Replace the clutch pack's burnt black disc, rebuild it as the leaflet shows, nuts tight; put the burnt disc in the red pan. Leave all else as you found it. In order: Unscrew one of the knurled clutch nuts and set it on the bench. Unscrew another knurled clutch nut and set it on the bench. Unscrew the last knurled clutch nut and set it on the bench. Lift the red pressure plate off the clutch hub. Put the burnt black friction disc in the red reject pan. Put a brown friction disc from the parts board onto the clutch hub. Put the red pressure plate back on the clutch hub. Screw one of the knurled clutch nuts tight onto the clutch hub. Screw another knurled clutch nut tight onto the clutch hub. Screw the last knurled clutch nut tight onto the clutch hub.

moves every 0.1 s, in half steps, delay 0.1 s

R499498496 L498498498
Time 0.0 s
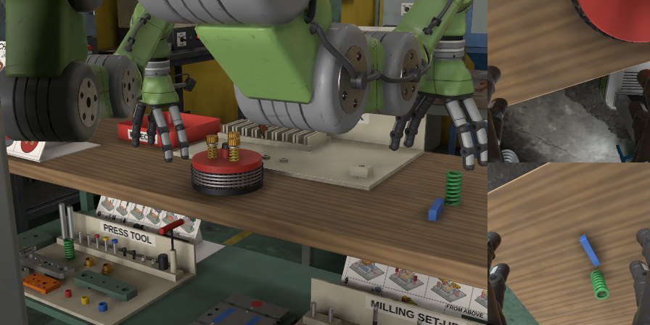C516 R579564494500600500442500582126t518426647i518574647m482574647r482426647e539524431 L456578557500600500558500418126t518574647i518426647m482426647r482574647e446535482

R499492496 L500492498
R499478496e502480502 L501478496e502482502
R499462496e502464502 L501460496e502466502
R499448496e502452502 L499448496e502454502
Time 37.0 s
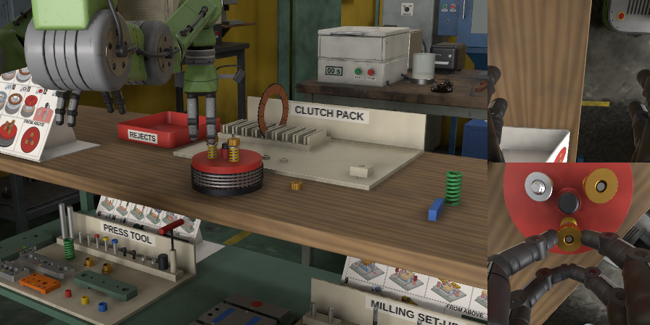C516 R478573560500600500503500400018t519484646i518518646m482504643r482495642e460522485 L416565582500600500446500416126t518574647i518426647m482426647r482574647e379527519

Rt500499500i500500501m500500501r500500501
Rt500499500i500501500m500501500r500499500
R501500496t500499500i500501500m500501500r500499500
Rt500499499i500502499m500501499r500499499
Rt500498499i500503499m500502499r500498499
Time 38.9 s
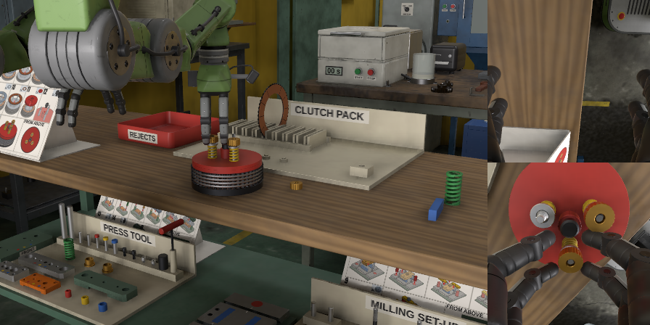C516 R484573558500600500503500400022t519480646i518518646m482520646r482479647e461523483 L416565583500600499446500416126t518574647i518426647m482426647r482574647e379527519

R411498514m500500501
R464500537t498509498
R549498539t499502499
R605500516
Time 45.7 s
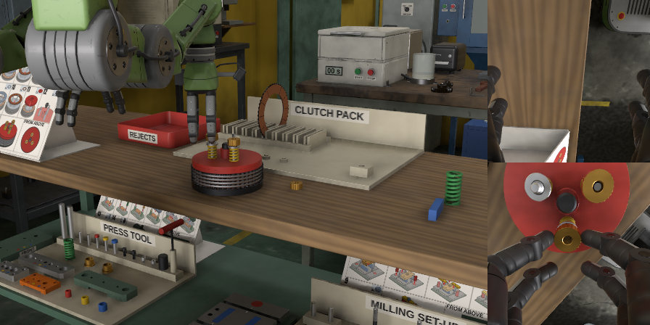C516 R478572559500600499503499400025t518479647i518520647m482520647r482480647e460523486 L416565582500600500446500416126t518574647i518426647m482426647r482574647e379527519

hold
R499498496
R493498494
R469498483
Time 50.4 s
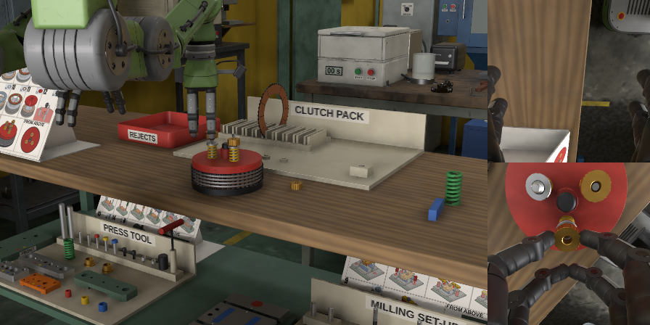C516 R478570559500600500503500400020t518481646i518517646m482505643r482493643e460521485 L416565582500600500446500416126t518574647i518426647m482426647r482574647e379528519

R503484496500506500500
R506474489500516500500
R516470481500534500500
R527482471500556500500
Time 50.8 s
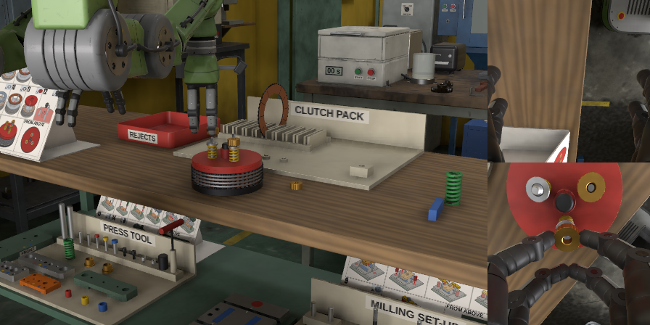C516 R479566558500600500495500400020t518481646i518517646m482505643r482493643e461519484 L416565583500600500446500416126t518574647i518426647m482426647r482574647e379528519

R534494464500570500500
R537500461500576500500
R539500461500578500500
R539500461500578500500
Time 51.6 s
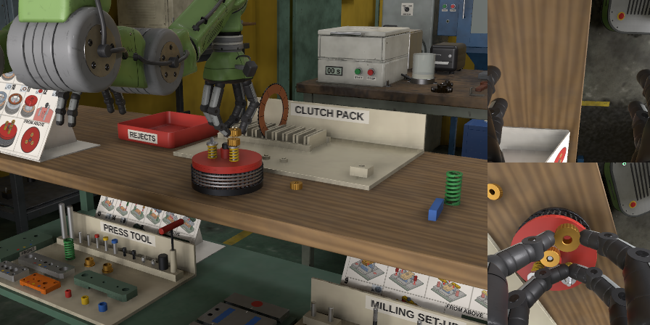C516 R494565543500600500411500455020t518481646i518517646m482505643r482493643e464526475 L416565582500600500446500416126t518574647i518426647m482426647r482574647e379528519

R536498463500578500500
R537500461500576500500
R537502461498576500500
R536508463498576500500
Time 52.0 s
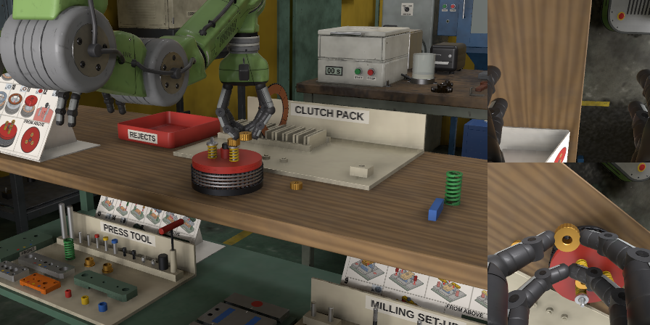C516 R502565536500600501400500509020t518481646i518517646m482505643r482493643e466529472 L416565582500600500446500416126t518574647i518426647m482426647r482574647e379528519

R533528468498568500500
R526564473500554500500
R516592481500534500500
R504606491500516500500
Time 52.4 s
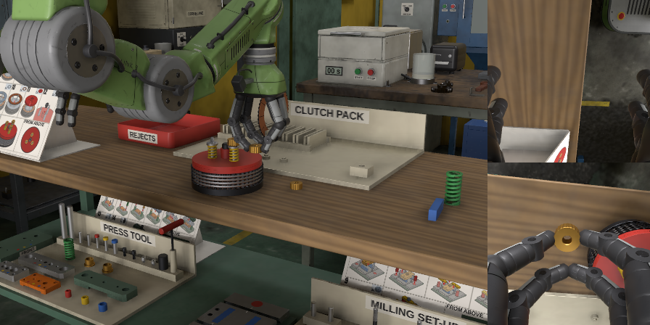C516 R508575530500600500414499552020t518481646i518517646m482505643r482493643e467539469 L416565582500600500446500416126t518574647i518426647m482426647r482574647e379528519

R498594498
R498572500
R498550500
R496534497
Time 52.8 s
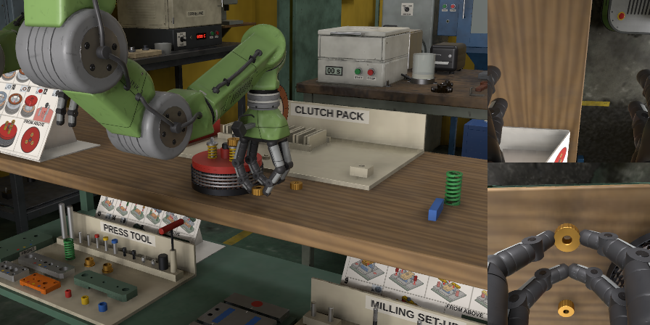C516 R509592529499600500417500555020t518481646i518517646m482505643r482493643e466547467 L416565582500600500446500416126t518574647i518426647m482426647r482574647e379528519

R498520498
R498508500
hold
hold
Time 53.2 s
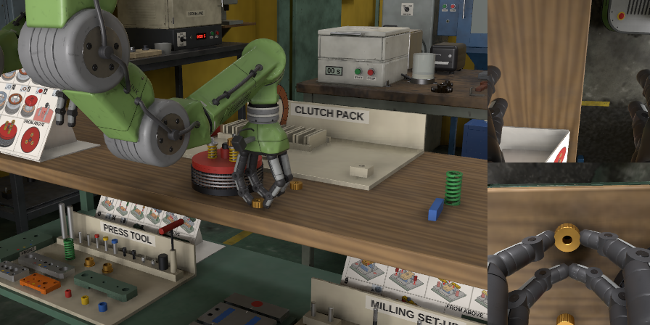C516 R509596529500600500416500555020t518481646i518517646m482505643r482493643e466548467 L416565582500600500446500416126t518574647i518426647m482426647r482574647e379528519

R500500500
hold
hold
hold
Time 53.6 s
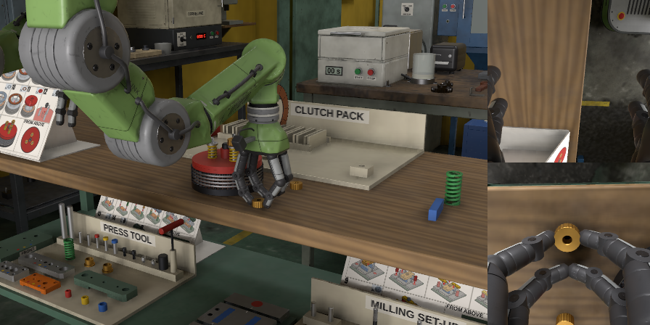C516 R509596529500600500416500555020t518481646i518517646m482505643r482493643e466548467 L416565582500600500446500416126t518574647i518426647m482426647r482574647e379528519

hold
R498498498
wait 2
Rm500494497r500506497
Rt500509497i500486495m500496498r500504498
Rt500503499i500495498m500499499r500501499
Rt500499500i500501500m500502500r500498500
Rt500499500i500501500m500502500r500498500
Rt500498500i500502500m500503500r500497500
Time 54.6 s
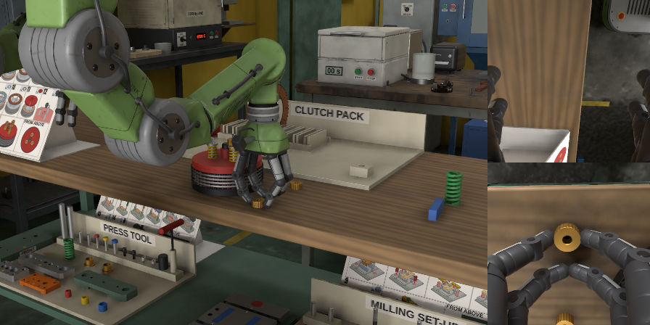C516 R509596529500600500416500555023t518480647i518519646m482507643r482492643e466548467 L416565582500600500446500416126t518574647i518426647m482426647r482574647e379528519

Rt500498500i500502500m500503500r500497500
Rt500494500i500506500m500508501r500492501
Rt500489500i500511500m500518503r500483503
Rt500489500m500519503r500482503
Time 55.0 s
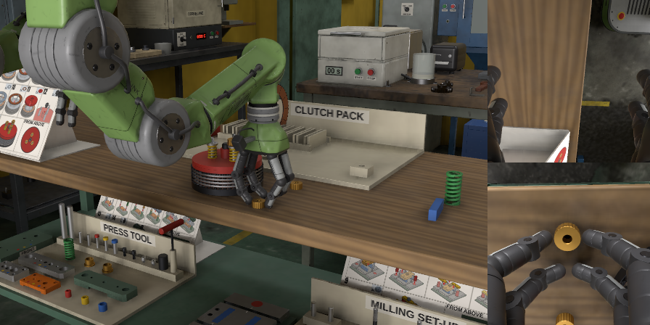C516 R509596529500600500416500555034t518474647i518524646m482515644r482484644e466548467 L416565582500600500446500416126t518574647i518426647m482426647r482574647e379528519

Rt500494500i500508500m500516502r500485502
Rt500499500i500504500m500509501r500492501
Rr500496501
Rr500498501
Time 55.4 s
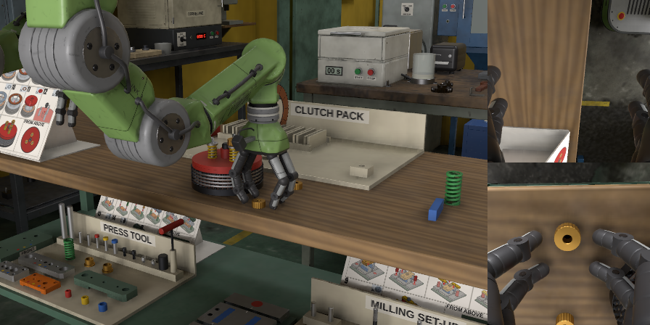C516 R509596529500600500416500555047t518468647i518531647m482531646r482470646e466548467 L416565582500600500446500416126t518574647i518426647m482426647r482574647e379528519

hold
R500496498r500499500
R498478498
R499454496r500499500
R498424498
R498402500500502500500
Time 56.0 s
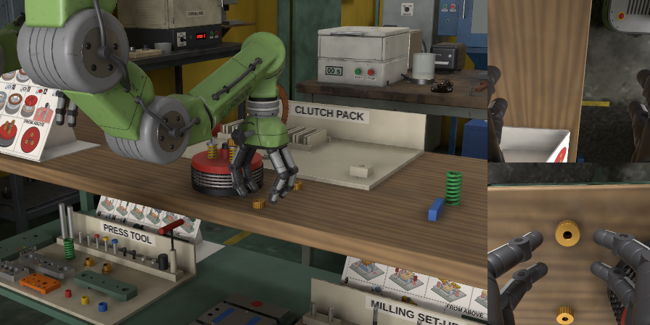C516 R509589529500600500416500555047t518468647i518531647m482531646r482469646e466545468 L416565582500600500446500416126t518574647i518426647m482426647r482574647e379528519

R495392503500510500500
R492398507500524500500
R489426514498546502500
R486458519498566502500
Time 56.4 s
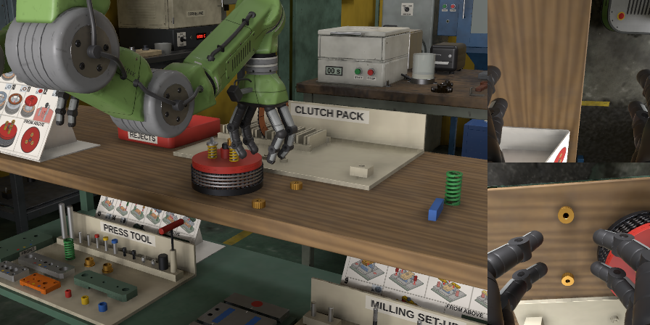C516 R508569530501600501423500564047t518468647i518531647m482531646r482469647e467534471 L416565582500600500446500416126t518574647i518426647m482426647r482574647e379528519

R485484523500576500500
R485494523500576500500
R483498523500576500500
R481498521500576500500
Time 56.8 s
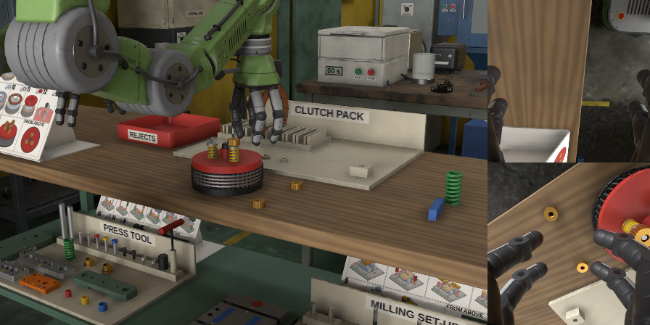C516 R505566535500600500466500594047t518468647i518531647m482531646r482469647e468531474 L416565582500600500446500416126t518574647i518426647m482426647r482574647e379528519

R483498521502576500500
R483498521502576500500
R483498521502576500500
R483498521500578500500
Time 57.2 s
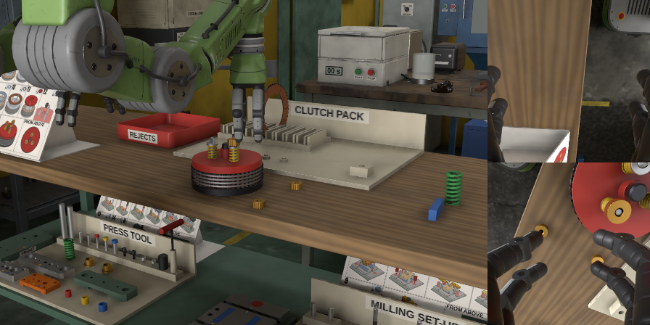C516 R502566540500600500513500599047t518468647i518531647m482531646r482469647e467531476 L416565582500600500446500416126t518574647i518426647m482426647r482574647e379528519

R483498523500576500500
R483500523500576500500
R483498523502576500500
R483498521502574500500
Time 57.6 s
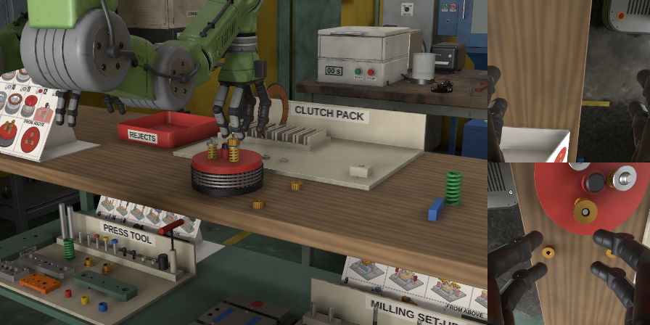C516 R498566545500600499568501573047t518468647i518531647m482531646r482469647e467531481 L416565582500600500446500416126t518574647i518426647m482426647r482574647e379528519

R487498516500564500500
R489498512500548498500
R495498505500528498500
R498498502502510500500
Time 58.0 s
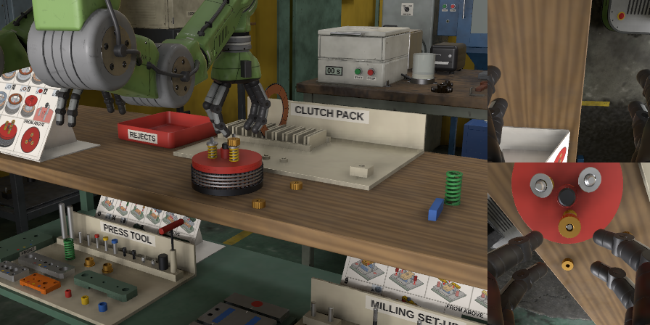C516 R496566549501600499592500540047t518468647i518531647m482531646r482469647e467531483 L416565582500600500446500416126t518574647i518426647m482426647r482574647e379528519

hold
hold
R501514496t500503500i500497500m500498500r500503500
R501528494t500509500i500492500m500492500r500508500
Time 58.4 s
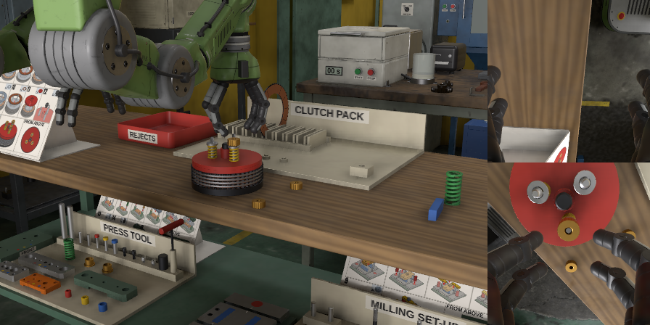C516 R496566549500600500593500538047t518468647i518531647m482531646r482469647e467532483 L416565582500600500446500416126t518574647i518426647m482426647r482574647e379528519

R501534494t500512500i500488500m500489500r500512500
R500530498t500512500i500488500m500489500r500512500
R500518498t500512500i500488500m500489500r500512500
Rt500503500i500495500m500495500r500505500
